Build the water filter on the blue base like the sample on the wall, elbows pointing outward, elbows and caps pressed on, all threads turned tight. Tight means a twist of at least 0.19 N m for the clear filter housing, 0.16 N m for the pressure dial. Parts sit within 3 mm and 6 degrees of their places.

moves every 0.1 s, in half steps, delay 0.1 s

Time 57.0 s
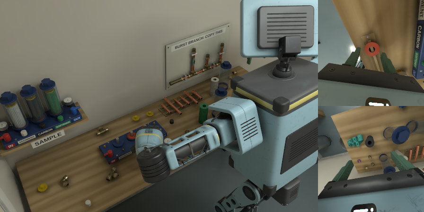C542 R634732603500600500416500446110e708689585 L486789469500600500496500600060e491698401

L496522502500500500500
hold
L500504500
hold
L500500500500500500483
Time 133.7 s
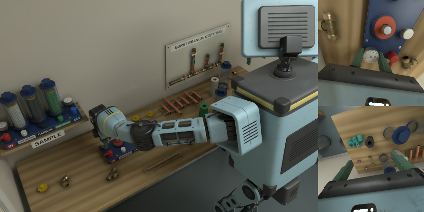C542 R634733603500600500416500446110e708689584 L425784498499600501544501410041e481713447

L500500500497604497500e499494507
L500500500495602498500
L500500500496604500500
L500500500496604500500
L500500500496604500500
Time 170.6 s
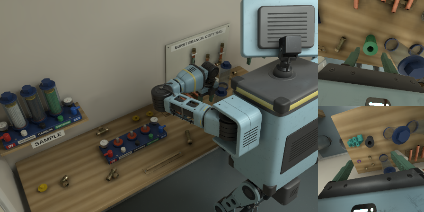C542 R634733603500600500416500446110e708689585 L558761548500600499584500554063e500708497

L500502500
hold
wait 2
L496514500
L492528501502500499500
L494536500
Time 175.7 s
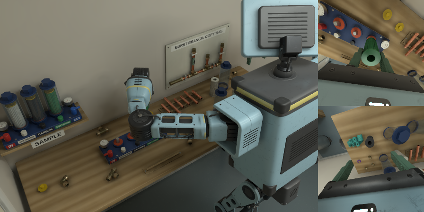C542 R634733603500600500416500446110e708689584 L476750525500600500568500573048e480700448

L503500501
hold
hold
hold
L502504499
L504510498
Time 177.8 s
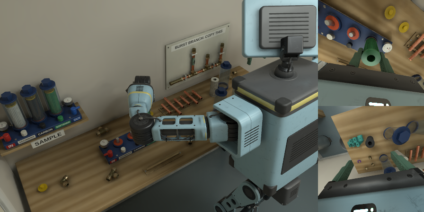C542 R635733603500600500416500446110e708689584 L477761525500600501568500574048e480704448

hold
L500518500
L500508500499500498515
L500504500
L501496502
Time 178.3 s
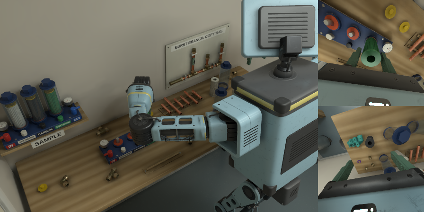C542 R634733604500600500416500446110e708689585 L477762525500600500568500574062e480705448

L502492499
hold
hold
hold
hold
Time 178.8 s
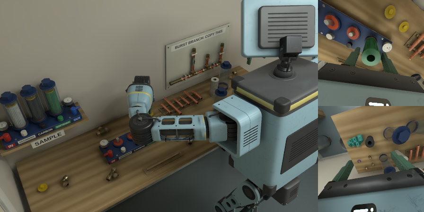C542 R634733604500600500416500446110e708689584 L477761525500600501568499574063e480704447

hold
L500478500498500501500
L501452502
L504424505498498501500e497468508
L510408509497494499500e498462516
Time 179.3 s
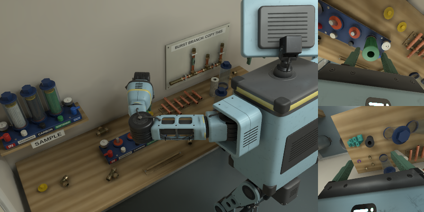C542 R634733604500600500416500446110e708689584 L477752525500600500567500574063e480701448

L526406522496488495500e501466534
L545418536495482493500e506470552
L564454551492476490500e510482567
L577486561493470488500
L583510565492468486500
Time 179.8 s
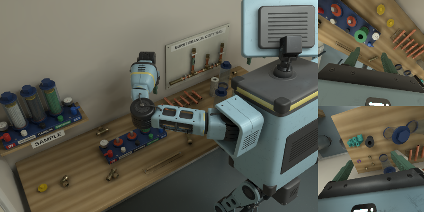C542 R634733603500600500416500446110e708689584 L489735534506600495555500583063e481694458

L583516565495468487500
L583520565495468487500
L583520565494468485500e526510567
L584520567496468484500e528510562
L584520567498468486500e531514559
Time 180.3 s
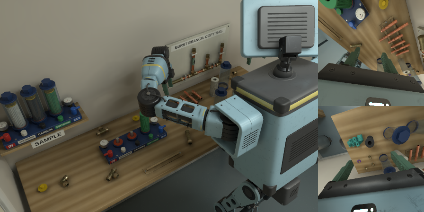C542 R634733603500600500416500446110e708689585 L511739551521597493528501596063e487697478

L584518567500468485500e534518555
L584520567500466485500e535520553
L583522570500466485500e536520550
L583520570502468484500e537520547
L583518570502468484500e538520545
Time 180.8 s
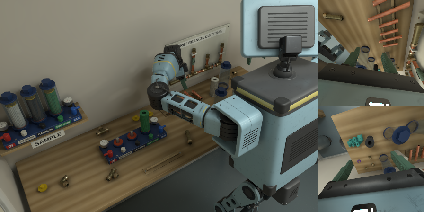C542 R634733603500600500416500446110e708689584 L534744570536593500497501600063e497702494

L583518570504468483500e539520542
L583518570505468485500
L581518570505468487500
L581518570507468486500
L579516571509468485500
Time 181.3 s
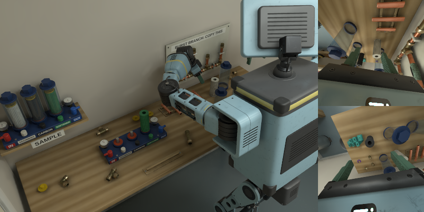C542 R634733604500600500416500446110e708689585 L559750590547586517464501593063e511709508

L572514563508472488500e543514530
L559516554506476489500e538510523
L541524537506482493500
L524534521505490496500
L510534509
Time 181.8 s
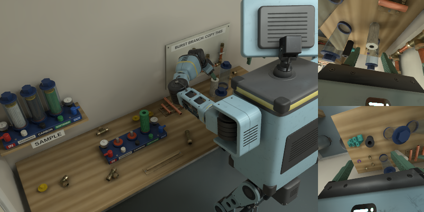C542 R634733604500600500416500446110e708689585 L573755602550581530447501585063e520712513

L502528504
L500516500
L500508500
L500504500
hold
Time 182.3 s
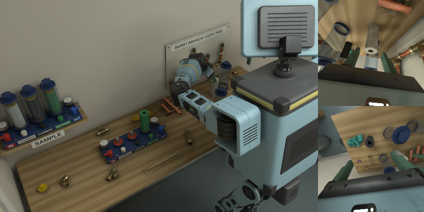C542 R634733603500600500416500446110e708689585 L574760603550581531447500585063e522716513

hold
L500500500500498500500
hold
L500500500500500500500
hold
L501502502
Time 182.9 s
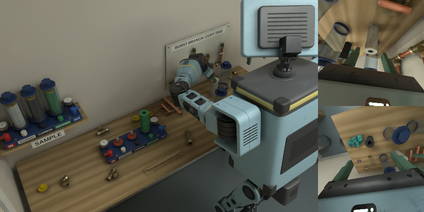C542 R634733603500600500416500446110e708689585 L574760603550581531446500584063e522716513

L510512509
L521522515
L525532518
L525536518
L521536515
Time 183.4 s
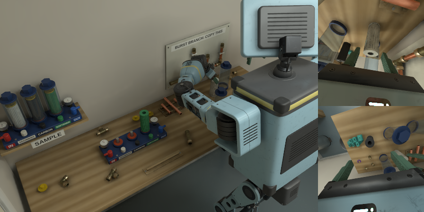C542 R634733604500600500416500446110e708689585 L579766607550581531446501584063e529718516

L517530510
L509516507501500502500
hold
hold
L497500499500500500460
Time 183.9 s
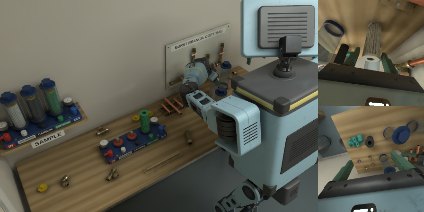C542 R634733603500600500416500446110e708689585 L581770609550581531446500584063e533720517

L500500500500500500460
L500500500500500500460
L500500500500500500490
L500500500500500500490
L500500500500500500490
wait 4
L499478498500498500500
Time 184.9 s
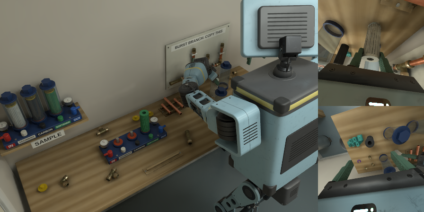C542 R634733604500600500416500446110e708689585 L581770609549581531447500584045e533720517

L494452496
L475430487500492500500e452464488
L454428473499486498500e428462471
L429448458501480497500e411474452
L413476447499476498500e407490437
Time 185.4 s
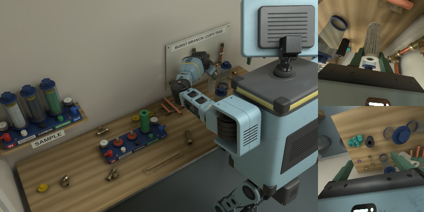C542 R634733604500600500416500446110e708689584 L572755603546581537438500578045e518713511

L407488443500474500500e410496429
L407492443500472500500e419494425
L408488445500472500500e429490423
L407490443499472498500e437490422
L406494441499472498500
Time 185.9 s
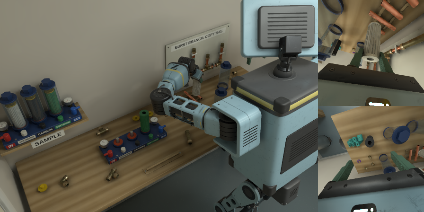C542 R634733603500600500416500446110e708689584 L546752588535581547419500559045e496711491

L405492444500474500500
L407490443500474500500
L407490443500472500500
L406492441500472500500e467486421
L405492442498472501500e472484423
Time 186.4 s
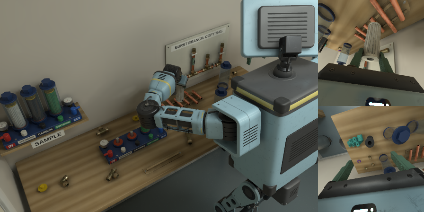C542 R634733604500600500416500446110e708689585 L520750572521581555407500536045e485709469

L405492442500472500500e479486422
L405490444500472500500
L405490442500474500500
L405492442500474500500
L406492441500472500500
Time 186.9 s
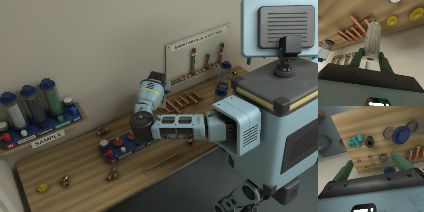C542 R634733603500600500416500446110e708689585 L494748557507581559401500511045e480706448

L406492441500472500500
L404490440500472500500e502482441
L404490440498472501500
L406490439498472501500
L409494436500470500500
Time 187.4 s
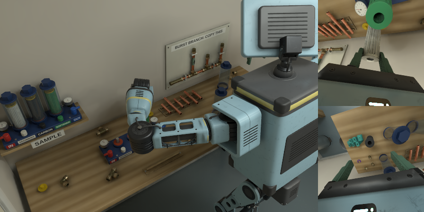C542 R634733603500600500416500446110e708689584 L468745541491581558401500485045e481702432

L415490429500470500500
L421490420500472500500
L433490411500472500500
L445490404500472500500
L457492405500474500500
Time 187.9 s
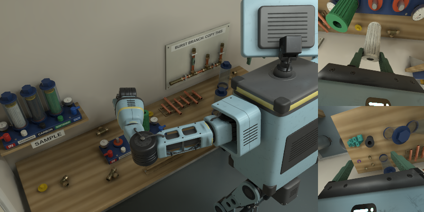C542 R634733604500600500416500446110e708689584 L448743518476581554409500459045e485699415

L465496415498476501500
L474508437498482501500
L483524459500488500500
L494532481
L500526494
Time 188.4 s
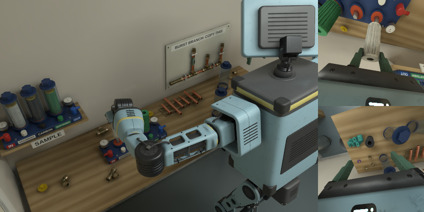C542 R634733603500600500416500446110e708689584 L442746503468581549416500446045e489697405

L500516500
L500508500
L500504500
L500502500
hold
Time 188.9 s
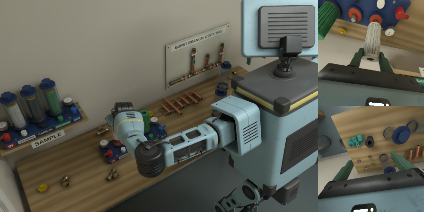C542 R634733603500600500416500446110e708689584 L442749503468581549416500446045e489697405

hold
L498504501
L497508503
L496518502
L498526501
L500530500
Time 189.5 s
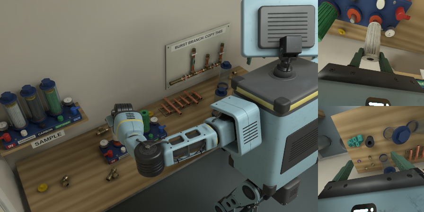C542 R634733604500600500416500446110e708689584 L441753504469581549416500446045e488698406

L500528500
L502522499
hold
L500514500
L500512500499500498500
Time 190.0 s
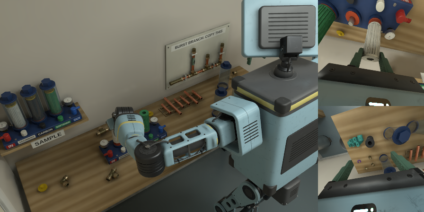C542 R635733603500600500416500446110e708689584 L441755503468580550416500446045e488698406

hold
L500512500
L500522500
L500534500
L500542500
L502540499
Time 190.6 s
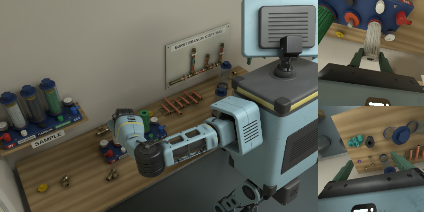C542 R635733603500600500416500446110e708689584 L441759503467580550416500446045e488699407

L502530499
L504530498
hold
hold
L504520498
L504512498496500495517
